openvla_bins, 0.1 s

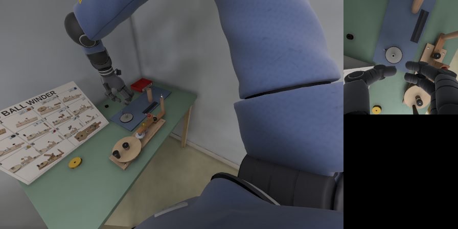R -280 -72 653, 5 63 77, 97 17 -19, 18, tips 0 -21 159, 15 19 160, -15 19 160. Base. Camera 577, 0 -71 -70

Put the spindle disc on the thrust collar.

121 135 142 120 124 126 30 128 128 128 128 128 128 128 128 128 128 128 128
